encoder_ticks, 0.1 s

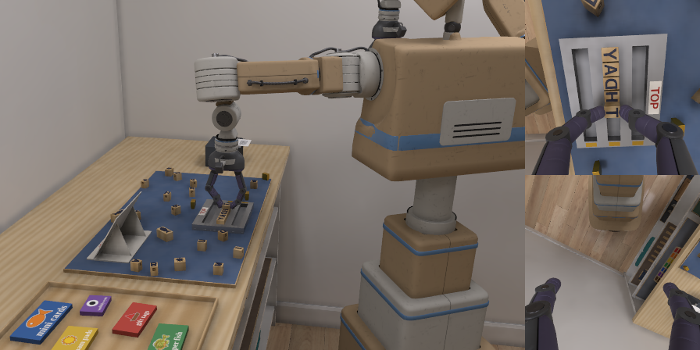R joints 148 -13 -118 75 -63 64 90, 346 -12 351, 0 0 -100, 0 100 0, 126, tips 0 -74 146, 0 74 147. L joints 77 101 -92 126 -75 -7 -2, 177 510 50, -1 0 -100, 43 90 0, 15, tips 0 16 146, 0 -16 146. Torso joints 492. Base. Camera -1132 835 629, 89 -29 -35, -30 -95 2
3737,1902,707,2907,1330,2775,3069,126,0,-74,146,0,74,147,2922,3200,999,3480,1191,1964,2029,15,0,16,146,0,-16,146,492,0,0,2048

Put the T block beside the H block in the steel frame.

3737,1902,707,2907,1330,2775,3069,126,0,-74,146,0,74,147,2921,3198,986,3474,1205,1956,2023,1,0,8,143,0,-3,141,492,0,0,2048
